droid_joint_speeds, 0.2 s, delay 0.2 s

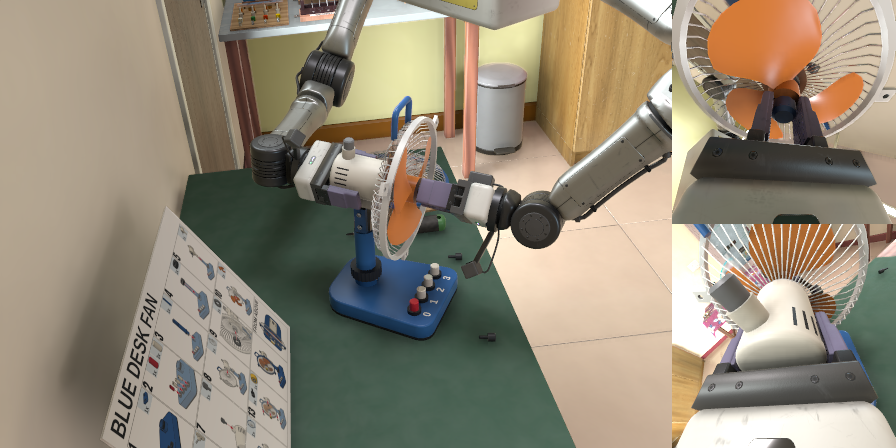R joints 38 -12 -42 56 103 -80 113, 446 217 238, -51 86 -7, 82 46 -34, 69. L joints 60 78 -113 107 -139 -53 152, 389 321 238, 51 -86 7, 62 42 66, 27. Torso joints 464. Base. Camera 982 1042 812, -42 -72 -55, -83 55 -9

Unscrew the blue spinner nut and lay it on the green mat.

[0.00, 0.00, 0.00, 0.00, 0.00, 0.00, 0.00, 0.37, 0.00, -0.01, 0.00, -0.02, -0.01, -0.02, 0.03, 1.00, 0.000, 0.000, 0.000, 0.00]
